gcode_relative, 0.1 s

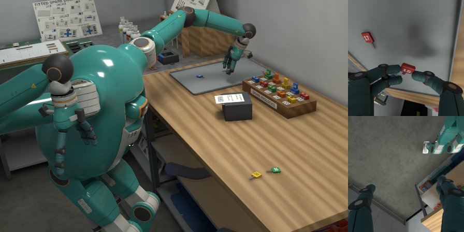R 202 -464 254, 0 0 -100, 0 100 0, 126, tips 0 -75 146, 12 74 147, -12 74 147. L 312 684 55, -48 8 -87, 32 -91 -26, 18, tips 0 19 130, 12 -18 131, -12 -14 130. Base. Camera 807 -1253 818, -34 83 -45, 94 34 -8

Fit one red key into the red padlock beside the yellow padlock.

T2 G91 G1 X23.5 Y-13.9 Z7.3 A2.2 B-4.2 C1.4 S14.6
